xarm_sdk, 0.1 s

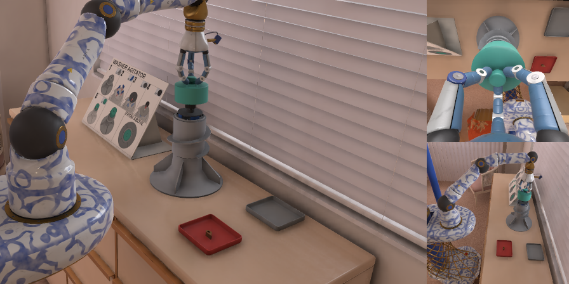R 601 202 347, 0 0 -100, -48 -88 0, 23, tips 0 -20 145, 17 9 145, -17 10 146. Base. Camera -245 -929 741, 59 71 -39, 78 -62 7
arm.set_servo_cartesian([600.8, 202.4, 346.6, -179.9, 0.0, -28.8])
arm.set_gripper_position(138)
arm.move_thumb(0.0, -19.9, 145.4)
arm.move_index(16.6, 9.1, 145.1)
arm.move_middle(-16.8, 10.3, 145.7)
base.move(0.0, 0.0, 0.0)

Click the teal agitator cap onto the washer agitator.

arm.set_servo_cartesian([600.8, 202.6, 341.7, -179.8, -0.2, -28.8])
arm.set_gripper_position(49)
arm.move_thumb(0.0, 3.7, 132.7)
arm.move_index(-12.1, -6.9, 125.3)
arm.move_middle(13.0, -7.8, 123.9)
base.move(0.1, 0.0, 0.0)
